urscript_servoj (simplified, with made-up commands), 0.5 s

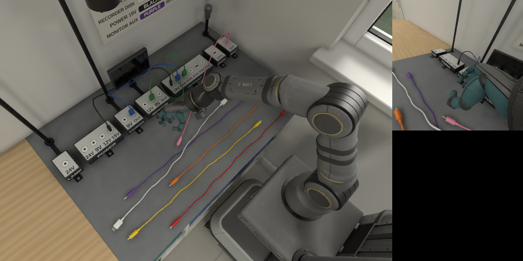R joints 2 22 9 105 -119 -38 128, 511 181 933, -20 49 -85, 92 39 0, 12, tips 14 22 91, 14 57 92, 5 36 62. Torso joints 493. Base. Camera 213 392 1655, 29 -34 -90, -69 -72 5
servoj([0.0399, 0.3828, 0.1545, 1.8331, -2.0723, -0.6643, 2.2294])
rq_move(216)
set_thumb([0.014, 0.022, 0.091])
set_index([0.014, 0.057, 0.092])
set_middle([0.005, 0.036, 0.062])
set_torso([0.493])
set_base([0.000, 0.000, 0.0000])

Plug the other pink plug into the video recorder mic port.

servoj([0.0354, 0.3855, 0.1552, 1.8301, -2.0744, -0.6598, 2.2333])
set_index([0.014, 0.057, 0.091])
set_middle([0.005, 0.037, 0.062])
set_base([0.000, -0.061, -0.0001])
